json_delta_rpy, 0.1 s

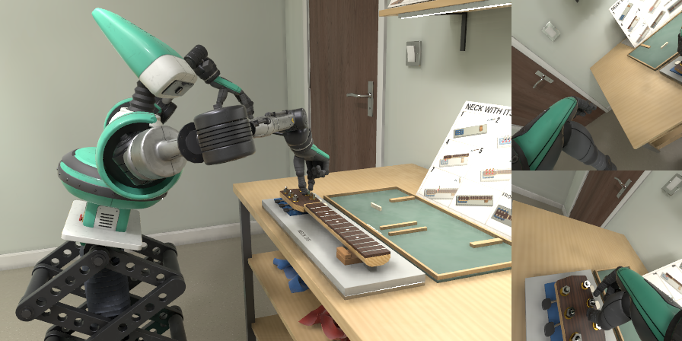R 518 -133 71, 1 -1 -100, 73 68 -1, 12, tips 15 28 125, 15 66 126, 7 43 74, -10 40 66, -22 39 59. L 403 230 225, 0 0 -100, -100 0 0, 96, tips 15 12 123, 21 -106 124, 4 -106 125, -13 -107 122, -28 -104 102. Base. Camera 88 -1277 432, 24 94 -25, 97 -26 -5

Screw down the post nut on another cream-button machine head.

{"right": {"position": {"x": -0.4, "y": 0.0, "z": -0.1}, "rotation": {"roll": 0.0, "pitch": -0.1, "yaw": 9.8}, "grip": 0.12}}
